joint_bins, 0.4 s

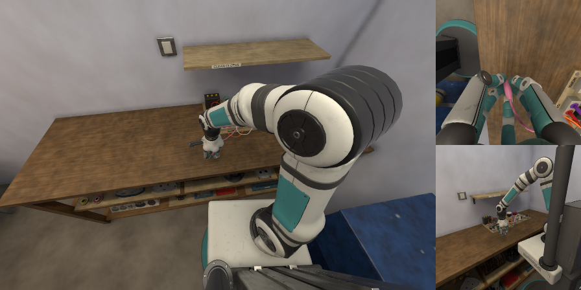R joints -30 9 127 -2 44 73, 415 197 83, 2 -2 -100, 74 -67 3, 8, tips 0 -19 147, 10 -1 147, 6 8 148, -4 5 150, -10 -3 147. Torso joints 587. Base. Camera 14 186 723, 58 -2 -81, -3 -100 0

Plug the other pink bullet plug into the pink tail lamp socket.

132 131 127 138 128 116 22 128 129 127 128 128 127 128 128 128 128 128 127 129 128 127 128 128 128 128
